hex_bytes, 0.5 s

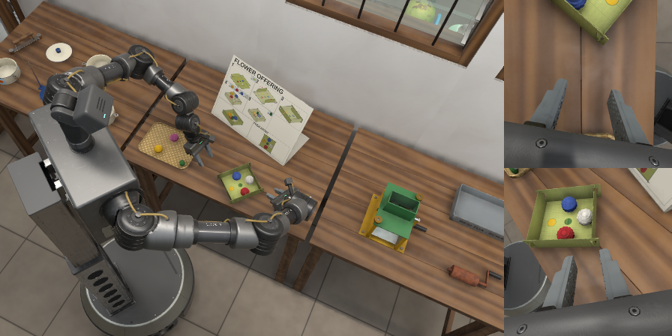R 170 1652 815, -45 67 59, 80 0 60, 28. L -104 1698 991, 31 92 -24, -61 0 -79, 49. Base. Camera 1768, 5 87 49, 100 -5 0

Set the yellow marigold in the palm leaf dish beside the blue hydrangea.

800800800800800800BE32B09A05C495B8034D38E0800800800
